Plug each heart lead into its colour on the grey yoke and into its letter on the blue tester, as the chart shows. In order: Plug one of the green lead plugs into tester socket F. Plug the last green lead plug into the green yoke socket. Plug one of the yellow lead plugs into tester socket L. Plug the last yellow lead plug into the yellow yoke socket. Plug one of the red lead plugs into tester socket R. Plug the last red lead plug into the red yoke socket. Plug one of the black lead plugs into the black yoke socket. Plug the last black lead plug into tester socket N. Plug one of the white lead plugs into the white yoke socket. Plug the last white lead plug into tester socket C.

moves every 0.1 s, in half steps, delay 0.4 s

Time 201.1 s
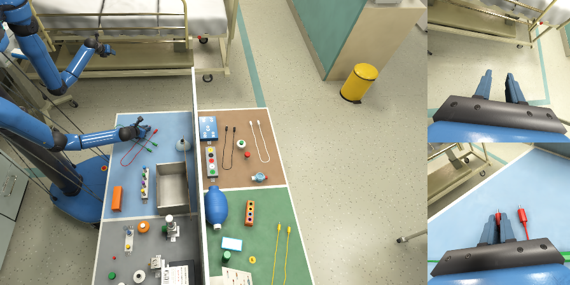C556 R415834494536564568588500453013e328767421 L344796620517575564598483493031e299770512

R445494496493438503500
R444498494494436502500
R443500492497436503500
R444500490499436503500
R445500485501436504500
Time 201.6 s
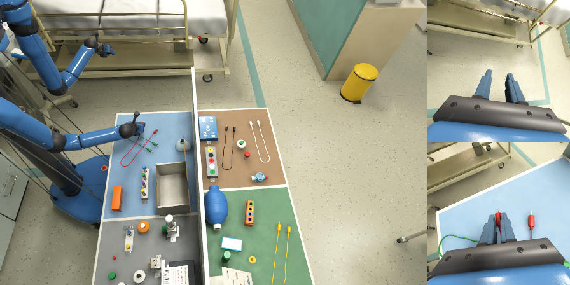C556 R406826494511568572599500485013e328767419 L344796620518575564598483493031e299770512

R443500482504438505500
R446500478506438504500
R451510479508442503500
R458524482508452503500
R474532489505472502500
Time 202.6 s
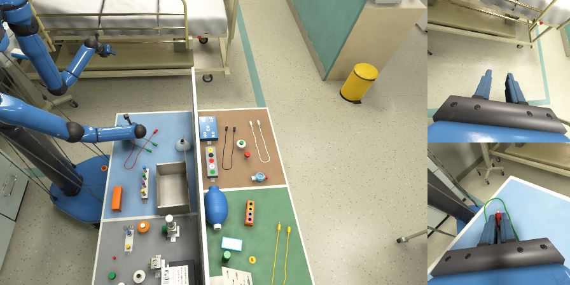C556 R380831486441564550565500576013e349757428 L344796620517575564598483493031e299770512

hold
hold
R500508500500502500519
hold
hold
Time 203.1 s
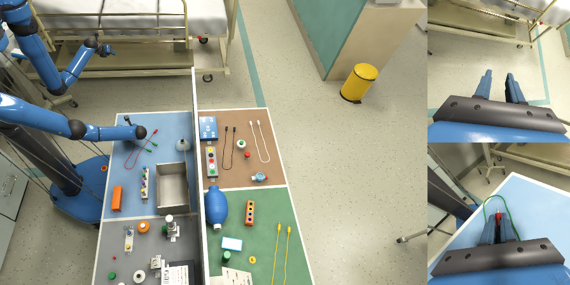C556 R380834486441564549564500577013e352755430 L343796619518575564598483493031e299770512

hold
hold
hold
R500500496 L499498498499498498500
R510488487 L505500491496492495500
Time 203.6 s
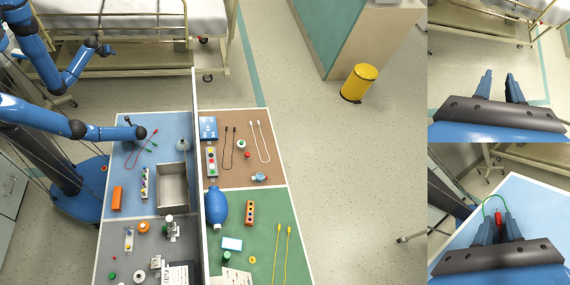C556 R380834487441564550565500576031e353755430 L344796620517575564598483493031e299770512

R522472480499498498500 L512502482491486488500
R529458476498486494500 L517504474489478483500
R530456477496474491500 L523506467486472480500
R523468487493462483500 L526508462483468474500
R509482496492450480500 L529508458481464473500
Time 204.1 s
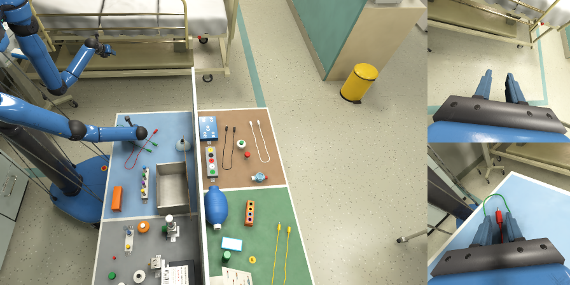C556 R382832485441564550564500576032e352755429 L345797618517576563598480497031e299770512

R506488500490444480500 L530508456480462471500
R507488501490444480500 L532506457480462471500
R509488501492446480500 L532506455479462474500
R513490499492446480500 L533504454479462474500
R515490500490444480500 L533504454479462474500
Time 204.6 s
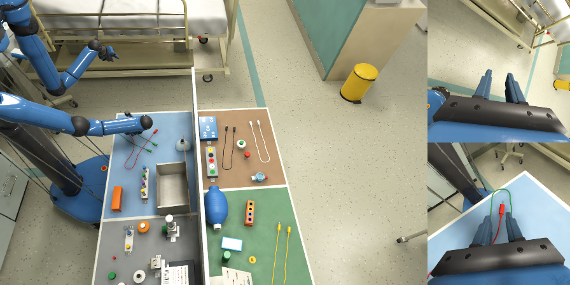C556 R388824481438574525535497594032e356751433 L352798608517581556587461530031e297770512

R517490504490444480500 L534504456477462475500
R517490504490444480500 L537504457477462475500
R520490503491444482500 L537504457475460475500
R522488500491446482500 L536504455476460477500
R523486499491444482500 L538502455477460479500
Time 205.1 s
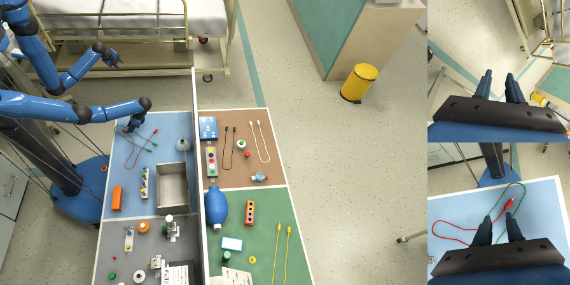C556 R391821481451586487482505598032e358745444 L361800595519587546558452566031e297770512

R523484493490444485500 L538500455475462480500
R522482491489444487500 L538500455473462481500
R520482486487444488500 L541500456473460481500
R522480478485444489500 L540498454473460481500
R519484471484444491500 L540498454472460483500
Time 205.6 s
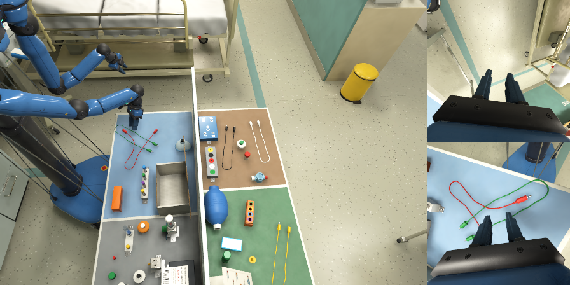C556 R397818481481590460435520574032e352745452 L371801583523591534517462591031e298770514

R515490466483444494500 L540498454473460485500
R512498461481442497500 L542498453471460486500
R510506455482442498500 L539496452470460488500
R509514453481444501500 L539494452470460490500
R509518458478446504500 L541496451470460490500
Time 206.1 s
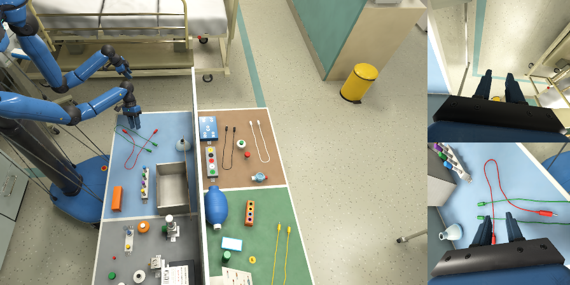C556 R403813476516583447410534527032e342753449 L383801571529594520476487596031e301771517

R510522461476446505500 L541498451468460491500
R513524467475446508500 L540496450468460491500
R515524477473446509500 L539494448469460493500
R516522487473448509500 L539494446468460495500
R519522493472454511500 L539494441468460495500
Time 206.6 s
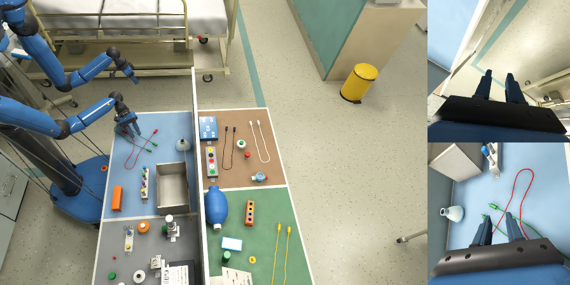C556 R406816464544574449410532470032e329763436 L394800557534594505441517579031e306770519

R518520497474458510500 L539494437468460495500
R515514500479466506500 L538496433469460497500
R509510501484476504500 L537496429469458497500
R504506500493488503500 L535494426470458499500
R503502501496496501500 L534494424470460499500
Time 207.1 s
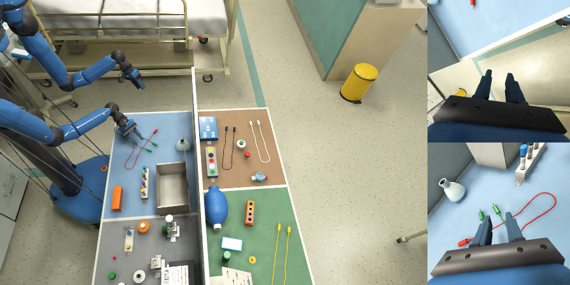C556 R411822459560566456434511426032e322767427 L405799541539591492418539542031e310770520

R503500501498498501500 L530496430471464498500
L527496438474468500500
L521496449478474500500
L515498462485480500500
L506498478492488501500
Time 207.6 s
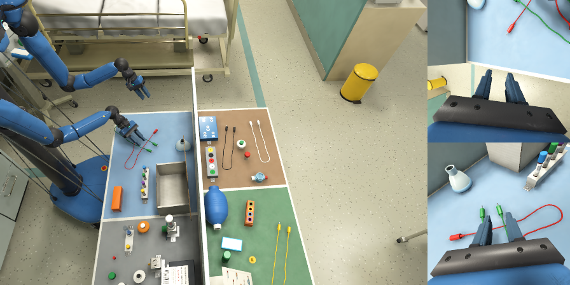C556 R413824459565564459447500416032e322767427 L415798521546587482411546496031e313770519

L501498493
hold
hold
R506510493500492500500
R514520486500486500500
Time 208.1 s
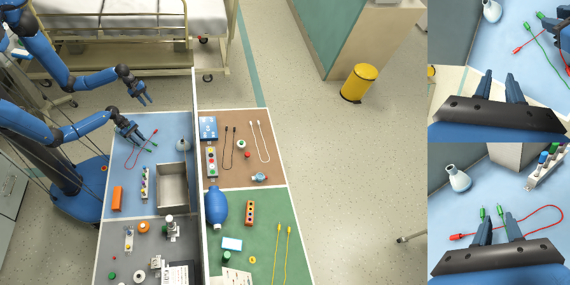C556 R413824459565564459447500415032e322767427 L419797510549585479414543472031e314770518

R522526478502482499500
R527530476502480499500
R526528479500486500500
R523522487
R519516494
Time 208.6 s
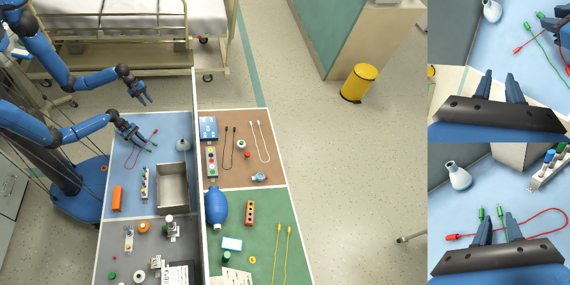C556 R415827457568564464453500412032e321768425 L419797511549585479414543473031e314770518

R511514496
hold
R502504499
hold
hold
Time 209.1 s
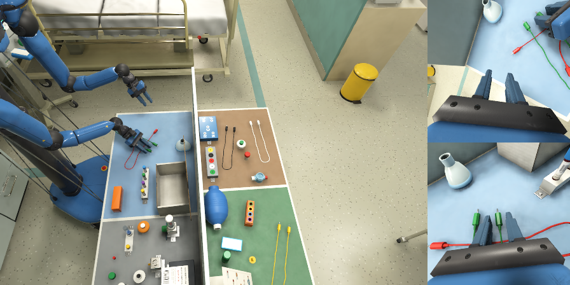C556 R421834453570564470460500408032e322768423 L419797511549585479414543473031e314770518

R502504499500500500468
hold
hold
hold
R502504499
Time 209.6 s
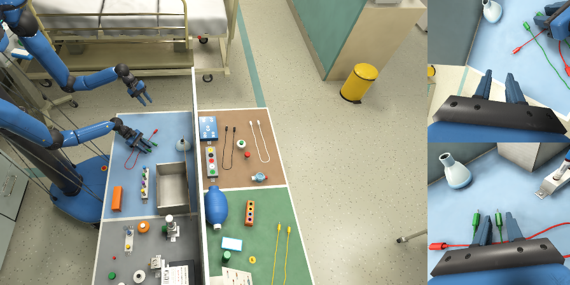C556 R421834453570564470460500408032e323768423 L419797511549585479414543473031e314770518

hold
hold
hold
hold
R500486500 L502510482493494499500
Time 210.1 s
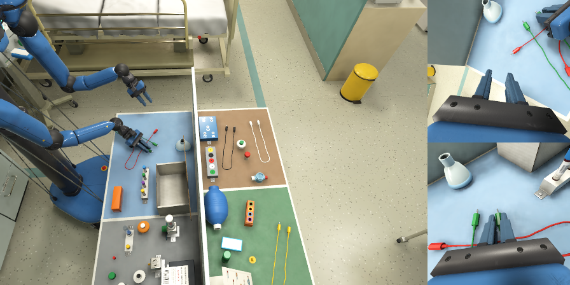C556 R421834453571564469460500408013e323768423 L419797510549585479414543473031e314770518

R497464499504500500500 L502520462484488498500
R484444498513506501500 L502526445476482499500
R468434495525512503500 L501532433472476500500
R455426494536516503500 L498540425468472502500
R446424494544518502500 L497548422467470503500
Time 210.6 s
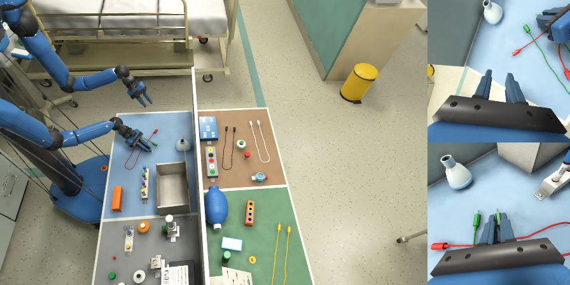C556 R421832453571564470460500408013e322768423 L420799508550583477415542468031e313770518

R441426491546518503500 L499552421465470503500
R441426491547518505500 L498556425463470504500
R439430492549518504500 L497554432465470503500
R436440491550520506500 L496546441468474502500
R435466489549522510500 L497534456474480500500
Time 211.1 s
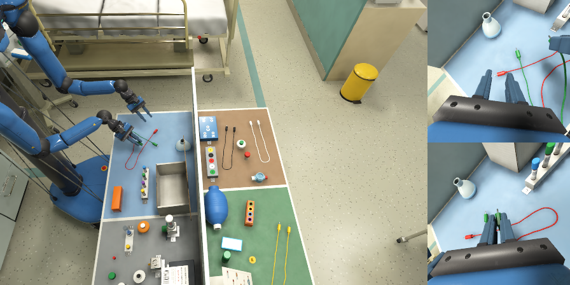C556 R410813452566573483449527418013e311770413 L420810488556576467427527438031e308770516

R437490488551522514500 L498524468482486498500
R442510491547520516500 L498514479488490498500
R450524494542518518500 L499508487491494499500
R460526497534516515500 L500506494
R469520497524512512500 L501502497
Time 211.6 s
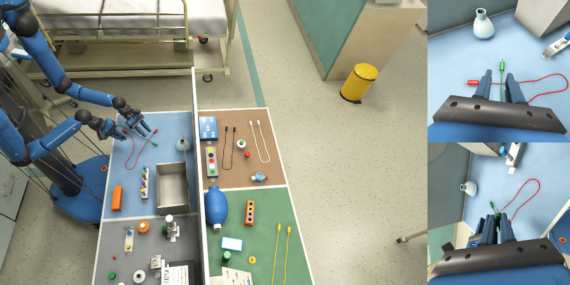C556 R393798449559580508433555450013e295770402 L419822472563567461444505417031e306770516

R482510498512506508500
R496504500503502503500 L500500500
hold
hold
hold
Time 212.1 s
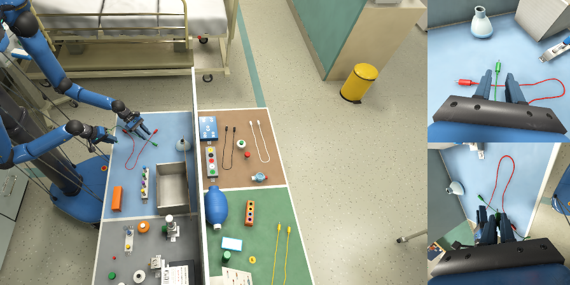C556 R381803448551582526420556479013e281766397 L419824470565565460447501415031e306770516

hold
L510512494498498501500
L523524487
L531530481
L533532480
L528528484499500498500
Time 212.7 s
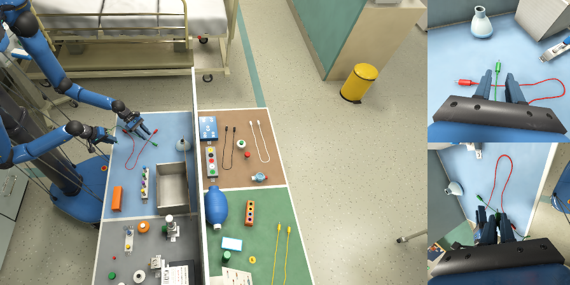C556 R381804448551582527420556480013e280766397 L419825470565565460447500415031e306770516

L521520487
L512514493
L507510495
hold
L502506499
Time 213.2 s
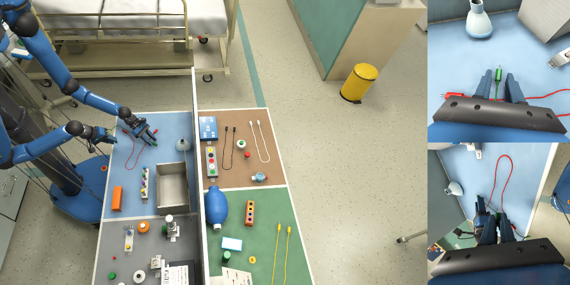C556 R381804448551582526420556480013e280766397 L427833465565564459447500415031e316769512

L502506499501500502500
R502500499
hold
L502504499500500500469
hold
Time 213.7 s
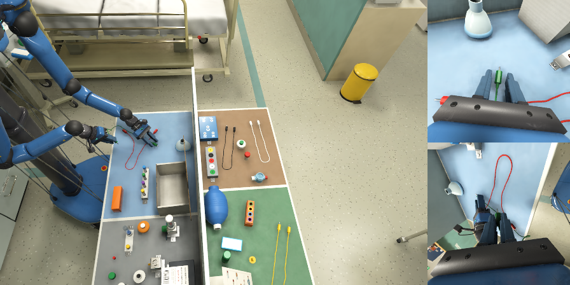C556 R381803448551582526420556480013e280766397 L429834464566563460448500415031e319768511

hold
hold
hold
hold
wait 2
R497494510505502502500 L500484500
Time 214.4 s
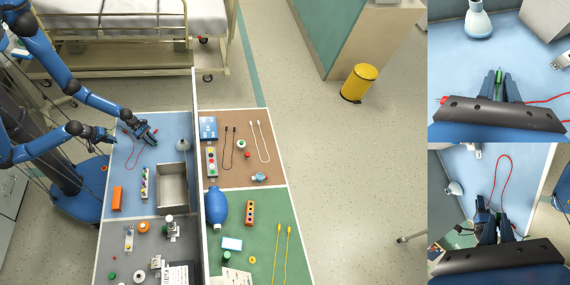C556 R381803448551582526420556480013e280766397 L429834464566564460448500415015e319769511

R496488521510502504500 L500460504504502500500
R493482531513502506500 L496440523514510499500
R489478537516502509500 L488430546526520496500
R487472542519504510500 L485424560536528492500
R485468549522504513500 L484424569543532489500
R485466553523504515500 L484424573546532490500
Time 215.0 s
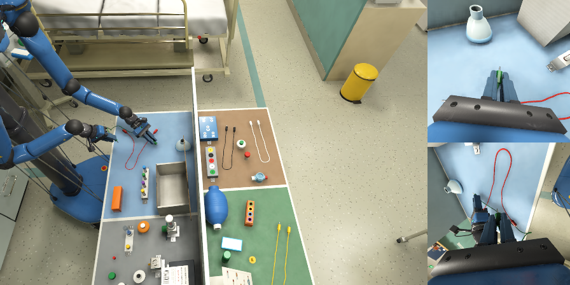C556 R380802451549582530418555484013e281766397 L429828465565565460446503416013e318769512

R485464555522504517500 L486422572546532490500
R485464555522504517500 L487424574546532490500
R485466555521504515500 L485426577546532490500
R484466556519502516500 L483430582546532490500
R482466557517502517500 L481436587548532492500
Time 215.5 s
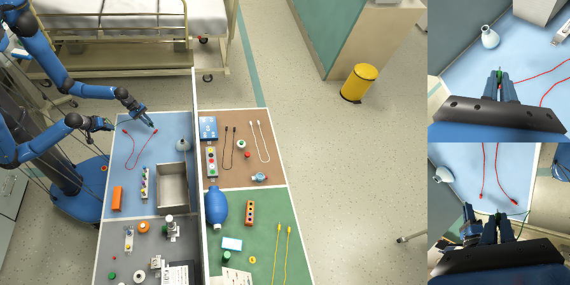C556 R376793464542580544412547497013e286767397 L424807483561573469428535441013e311770515

R484466556519502514500 L481446592549530493500
R484466556519500514500 L480452596549530493500
R485468555517500515500 L480456601550530495500
R486472551516502513500 L480460601551530497500
R485476545516502513500 L481462598549528498500
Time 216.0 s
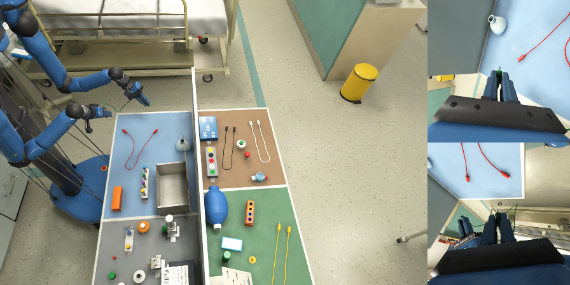C556 R372784480531576557406533508013e294769401 L420788505560578484420559486013e309770517

R487478537513500512500 L481466592545526499500
R491480532510500509500 L482472574539522500500
R493486525507500508500 L487478555529516502500
R496492512 L494488528515508500500
R499496503 L499496509
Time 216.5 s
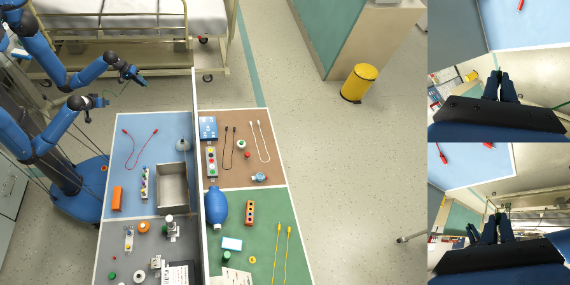C556 R368776494522570568403519513013e301770405 L414777532562579503426557535013e309770518

R499498498502500499500
hold
hold
hold
hold
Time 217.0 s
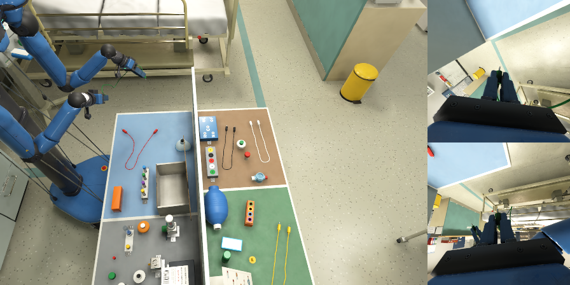C556 R367773498519567571402514514013e304770407 L412773542562578511430549552013e310770519

hold
hold
hold
hold
hold
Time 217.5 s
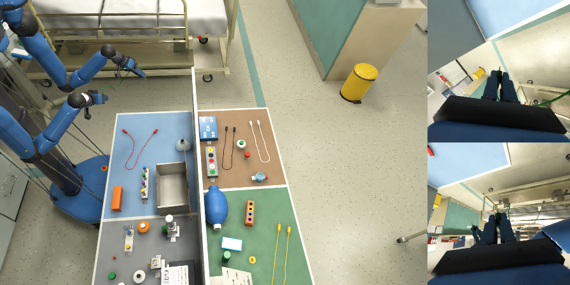C556 R367773498520567572402514514013e303770407 L412773542562578511430549552013e310770519

hold
hold
hold
hold
hold
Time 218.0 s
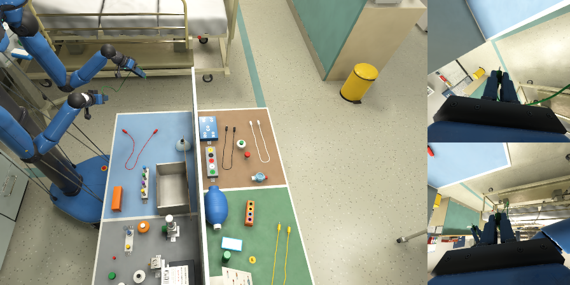C556 R367773498520567572402514514013e303770407 L412773542562578511430549552013e310770519

hold
B499503499
B499508496
R499500503 B498514493
B497519491
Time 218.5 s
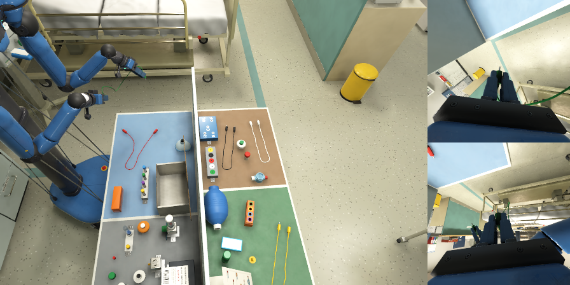C556 R367773498520567572402514514013e303770407 L412773542562578511430549552013e310770519

B495525489
B494530487
B494534485
B494537483
B493541481
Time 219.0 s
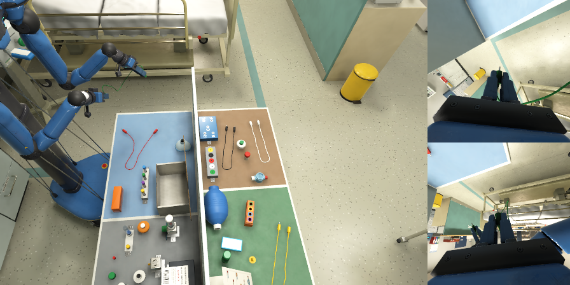C556 R366773502521567571402514516013e301770412 L412773546562578510431549553013e309770524

B492545479
B492547478
B492549477
B492550477
B492551477
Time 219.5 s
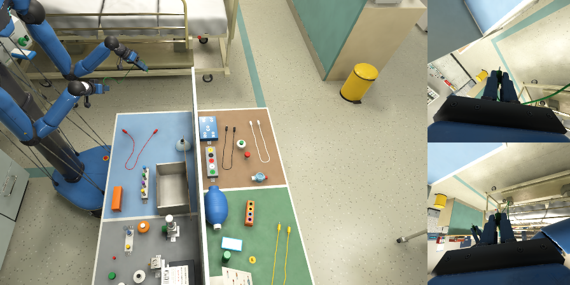C556 R364773518526567570404514523013e294770431 L413773558563578505435549558013e309770542

B492551477
B491551477
B491549477
B492547478
B493545479
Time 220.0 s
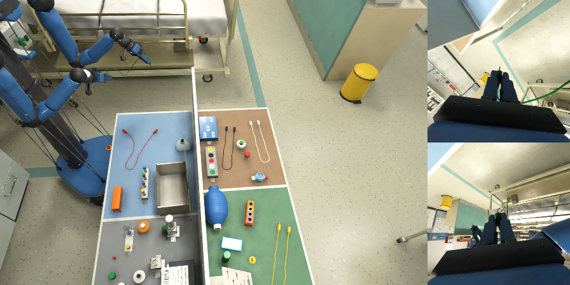C556 R364773538532567567406514531013e286770457 L416773574563578500440549563013e311770567

B493542481
B493538483
B494535484
B495530486
B496525488
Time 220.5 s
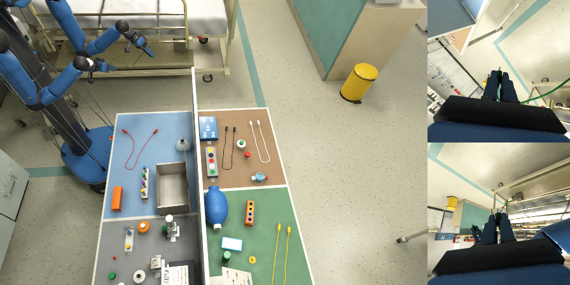C556 R365773558538567564409514539013e280770484 L420773589563577494446549568013e315770591

B496520491
B497515493
B498510495
hold
B501502499
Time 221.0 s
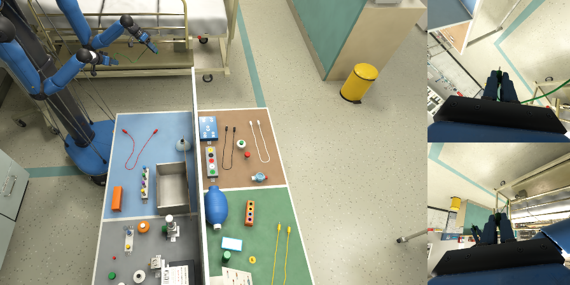C556 R367773571541567562411514544013e278770503 L423773599562578491450549571013e319770607

B503503499
B505507497
B508511495
B510515493
B512518492
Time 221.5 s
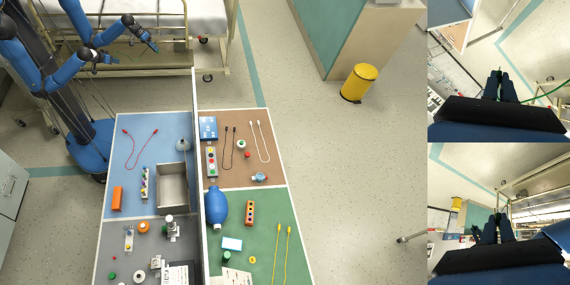C556 R367773573542567561412514545013e278770507 L424773600562577490451549572013e320770611

B514520491
B517522490
B519525488
B521528486
B523531485
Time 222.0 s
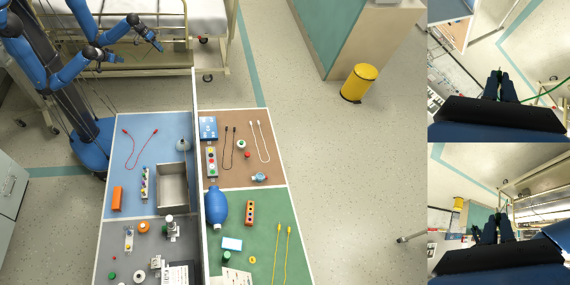C556 R375773576543567560413514547013e283770512 L432773602562578488452549573013e327770615

B525534485
B527536483
B528538482
B530541481
B532543480
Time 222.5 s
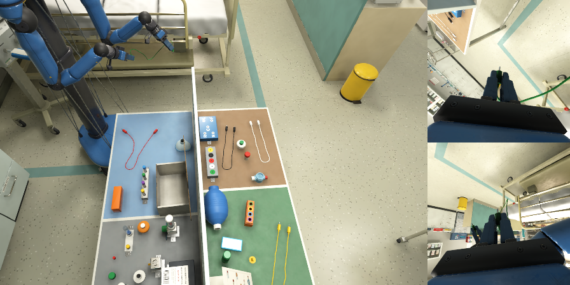C556 R391773582547567558416514552013e295770523 L450773605562577485456549575013e345770624

B534544478
B535546478
B536549477
B537550476
B539551475
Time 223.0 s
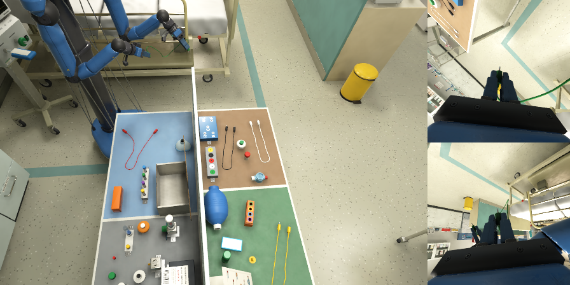C556 R415773590551567554420514558013e314770538 L475773609560577481462549578013e371770635

B540553475
B541554475
B542555474
B542556473
B542557473
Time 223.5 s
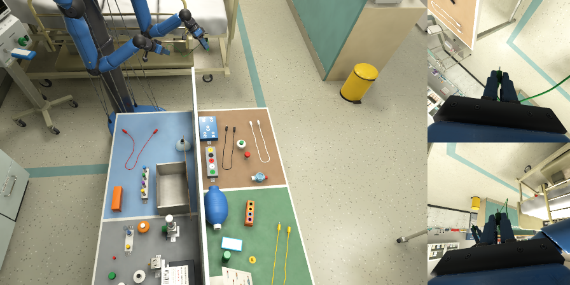C556 R445773598555567549425514565013e339770554 L507773611558577475469549581013e405770645

B543557473
B544558472
B544557472
B544558473
B544558473
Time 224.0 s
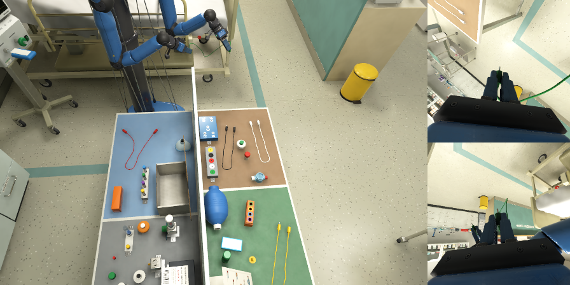C556 R480773603560567543432514572013e370770570 L542773609555578469478549584013e444770654

B544558473
B543557473
B542556473
B542555473
B542555474
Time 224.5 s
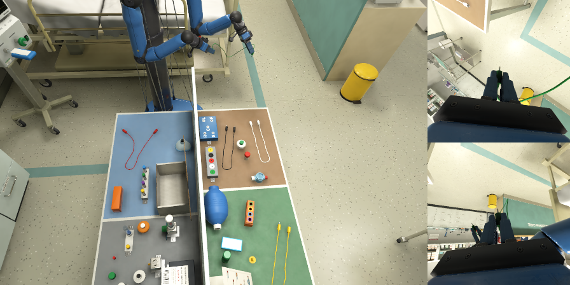C556 R516773604565567537441514579013e403770583 L579773603552578464487549586013e486770659

B541554474
B539552475
B538551476
B537550477
B536548477
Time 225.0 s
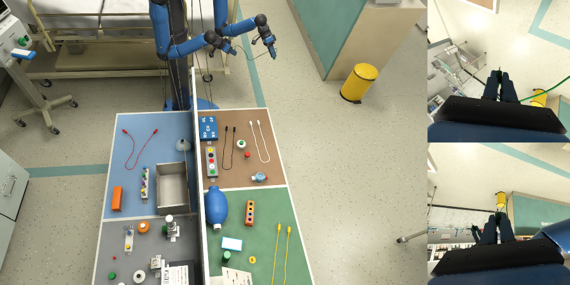C556 R551773601568567530449514585013e437770592 L613773594548578458496549587013e527770659

B535546478
B533544479
B532542480
B530540481
B528538482
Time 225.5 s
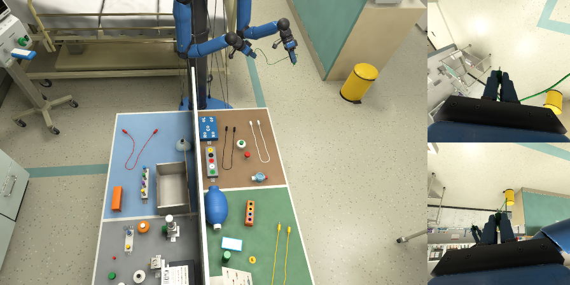C556 R581773596570567523457514589013e468770598 L643773583543578454504549587013e564770655

B526535483
B524532485
B522530486
B520528487
B518525488
